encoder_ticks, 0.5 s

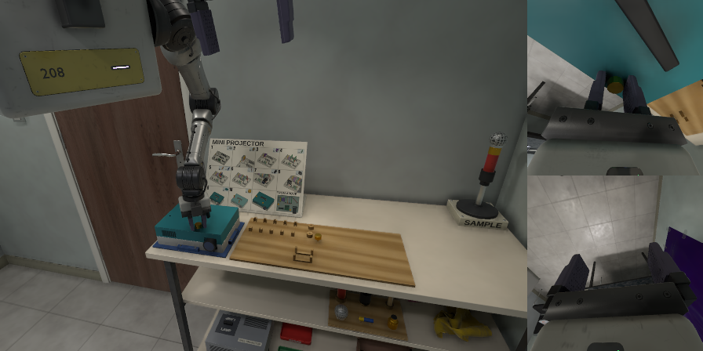R joints 100 14 -81 104 -81 91 -23, 437 51 651, 5 14 -99, 91 40 11, 94. L joints -41 41 -40 115 -3 -60 24, 11 243 99, 0 0 -100, 54 84 0, 30. Torso joints 693. Base. Camera 702 -264 640, -56 72 -41, 80 60 -4
3181,2208,1125,3230,1121,3078,1791,94,1584,2515,1591,3357,2018,1366,2318,30,693,0,0,2048

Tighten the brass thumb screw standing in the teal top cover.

3182,2207,1126,3229,1122,3079,1791,94,1452,2316,1841,3359,2034,1375,2734,30,692,0,0,2048
